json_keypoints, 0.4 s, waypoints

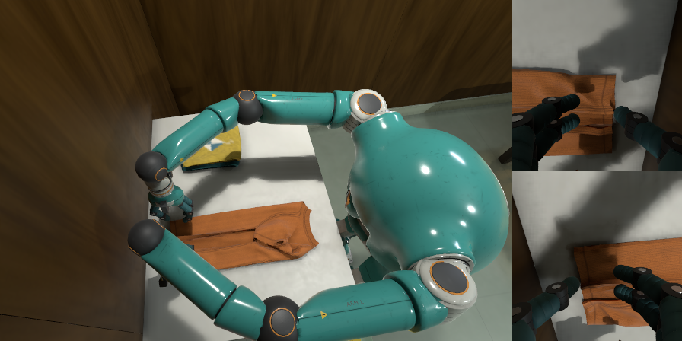R 659 -72 861, 2 10 -99, -100 1 -2, 36, tips 0 -27 146, 12 26 146, -12 26 147. L 659 50 861, 2 -9 -100, 100 -3 2, 36, tips 0 27 146, 12 -26 147, -12 -26 147. Base. Camera 451 292 1660, -5 -52 -85, -99 13 -2
{"right": {"points": [656.1, -83.9, 979.9, 686.3, -72.1, 861.1, 630.8, -71.6, 860.0], "thumb": [0.0, -26.9, 145.6], "index": [11.5, 25.8, 146.5], "middle": [-11.5, 25.8, 146.6]}, "left": {"points": [656.3, 61.4, 980.6, 686.4, 49.6, 861.8, 630.7, 51.1, 860.6], "thumb": [0.0, 27.2, 145.7], "index": [11.5, -25.8, 146.9], "middle": [-11.5, -25.6, 146.9]}, "base": [0.0, 0.0, 0.000]}

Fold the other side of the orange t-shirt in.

{"right": {"points": [667.7, -79.5, 972.5, 699.2, -68.8, 853.9, 643.7, -68.0, 852.2], "thumb": [0.0, -27.0, 145.6], "index": [11.5, 25.9, 146.4], "middle": [-11.5, 25.9, 146.6]}, "left": {"points": [668.7, 53.2, 973.6, 699.5, 42.2, 854.8, 644.0, 43.7, 853.3], "index": [11.5, -25.9, 146.9], "middle": [-11.5, -25.7, 146.9]}, "base": [0.0, -0.1, 0.000]}
